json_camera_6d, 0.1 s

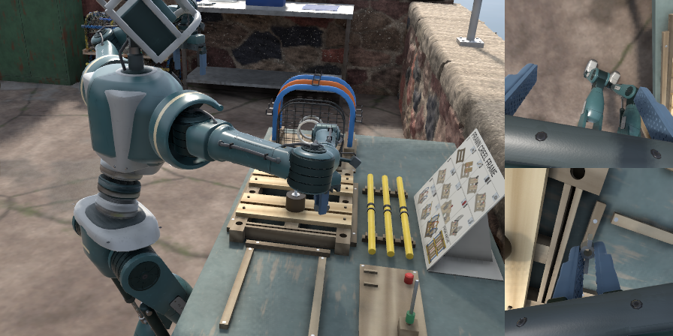R 182 107 1392, -1 90 43, 36 41 -84, 14. L -218 -348 1815, -1 91 42, 80 27 -54, 110. Base. Camera 826, 2 -90 -43
{"right": {"position": [0.182, 0.107, 1.392], "rotation": [0.933, -0.147, 0.328, 0.359, 0.408, -0.840], "gripper": 0.014}, "left": {"position": [-0.218, -0.348, 1.815], "rotation": [0.606, -0.329, 0.724, 0.795, 0.268, -0.544], "gripper": 0.110}, "base": [0.000, 0.000, 0.000]}

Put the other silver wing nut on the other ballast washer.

{"right": {"position": [0.163, 0.083, 1.437], "rotation": [0.933, -0.146, 0.328, 0.359, 0.411, -0.838], "gripper": 0.000}, "left": {"position": [-0.218, -0.348, 1.815], "rotation": [0.606, -0.329, 0.724, 0.795, 0.267, -0.544], "gripper": 0.110}, "base": [0.000, 0.000, 0.000]}
